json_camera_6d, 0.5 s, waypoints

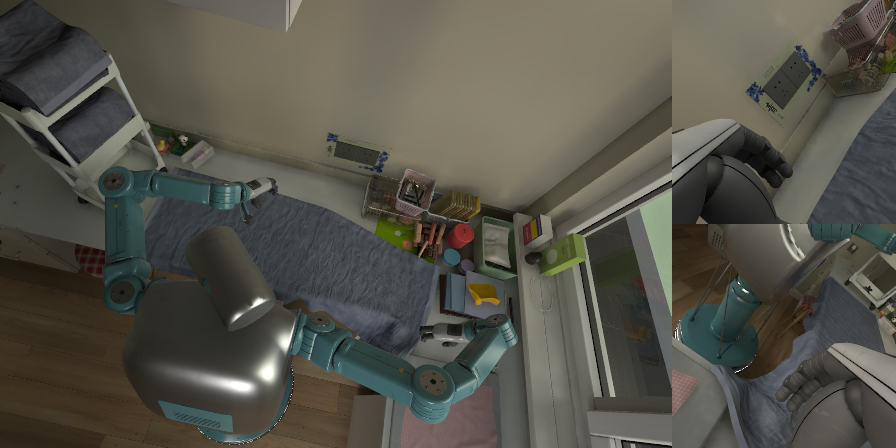R 309 366 1038, -10 53 84, -96 -29 7, 50, tips 15 15 125, 21 79 125, 4 79 125. L -236 -86 1123, -1 31 95, -63 73 -25, 50, tips 14 -14 125, 21 -79 126, 4 -79 125. Camera 1928, 15 -46 -88
{"right": {"position": [0.309, 0.366, 1.038], "rotation": [-0.280, 0.800, -0.531, -0.955, -0.287, 0.071], "gripper": 0.050, "thumb": [0.015, 0.015, 0.125], "index": [0.021, 0.079, 0.125], "middle": [0.004, 0.079, 0.125]}, "left": {"position": [-0.236, -0.086, 1.123], "rotation": [0.774, 0.603, -0.193, -0.633, 0.734, -0.245], "gripper": 0.050, "thumb": [0.014, -0.014, 0.125], "index": [0.021, -0.079, 0.126], "middle": [0.004, -0.079, 0.125]}}

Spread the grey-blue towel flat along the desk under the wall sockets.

{"right": {"position": [0.321, 0.344, 1.006], "rotation": [-0.263, 0.787, -0.558, -0.950, -0.313, 0.006], "gripper": 0.050, "thumb": [0.015, 0.014, 0.125], "index": [0.021, 0.079, 0.125], "middle": [0.004, 0.079, 0.125]}, "left": {"position": [-0.306, -0.089, 1.074], "rotation": [0.826, 0.544, -0.149, -0.563, 0.782, -0.267], "gripper": 0.050, "thumb": [0.015, -0.014, 0.125], "index": [0.021, -0.079, 0.126], "middle": [0.004, -0.079, 0.125]}}
